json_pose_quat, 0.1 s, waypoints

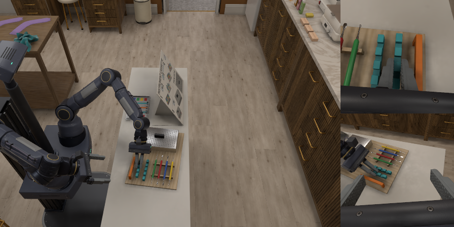R 385 -276 278, 77 29 -57, 35 -94 0, 110. L 496 -111 45, -7 -66 -74, -99 11 0, 11. Base. Camera 688 -910 1306, -2 68 -73, 100 1 -1
{"right": {"position": [0.385, -0.276, 0.278], "rotation": [0.083, -0.873, -0.155, -0.455], "gripper": 0.110}, "left": {"position": [0.496, -0.111, 0.045], "rotation": [0.267, 0.622, -0.697, 0.239], "gripper": 0.011}, "base": [0.000, 0.000, 0.000]}

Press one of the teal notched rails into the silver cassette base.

{"left": {"position": [0.494, -0.098, 0.062], "rotation": [0.268, 0.619, -0.700, 0.235], "gripper": 0.000}}
